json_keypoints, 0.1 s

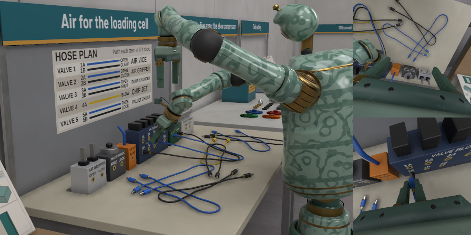R 662 41 101, 58 1 -82, 0 -100 -1, 14. L 517 218 360, 0 0 -100, 0 100 0, 110. Base. Camera -88 1547 532, 39 -90 -20, -92 -40 0
{"right": {"points": [593.0, 40.0, 199.3, 662.4, 58.0, 101.6, 662.4, 23.5, 101.3]}, "left": {"points": [517.4, 218.1, 480.2, 517.2, 283.0, 360.1, 517.3, 153.0, 360.2]}, "base": [0.0, 0.0, 0.000]}

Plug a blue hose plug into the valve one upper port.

{"right": {"points": [597.8, 37.7, 203.0, 667.0, 52.3, 105.2, 667.4, 26.8, 105.0]}, "left": {"points": [517.0, 217.7, 480.4, 516.9, 282.7, 360.4, 517.0, 152.7, 360.4]}, "base": [0.1, 0.0, 0.000]}
